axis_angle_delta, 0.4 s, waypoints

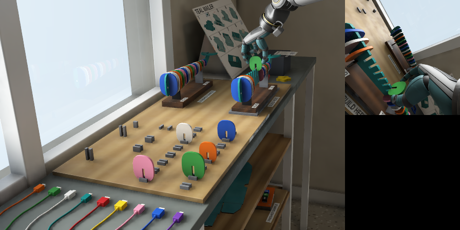R 538 -325 138, -4 -26 -96, 100 -2 -4, 22, tips 13 16 104, 13 63 105, 5 38 53. Base. Camera 167 987 457, 43 -84 -34, -90 -43 -6

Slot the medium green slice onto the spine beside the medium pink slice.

position: 0.0 0.0 -0.1; rotation: 0.80 0.44 0.40 0.1; gripper: 2.8; thumb: 0.0 -0.4 0.0; index: 0.0 0.4 0.0; middle: 0.0 0.0 0.2
base: 0.0 0.0 0.0
